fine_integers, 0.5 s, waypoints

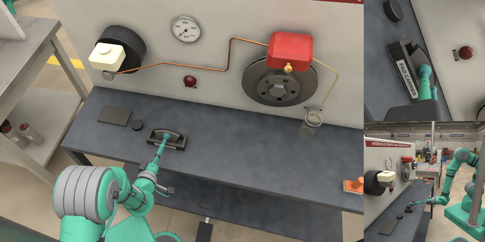R 406 404 845, 68 68 -26, 31 5 95, 40. Camera 242 -151 1799, 22 51 -83, 86 -50 -8
40550,40393,84543,10387,19858,16416,4000

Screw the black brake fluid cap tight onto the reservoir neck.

39203,40299,89779,9866,21069,15097,4000
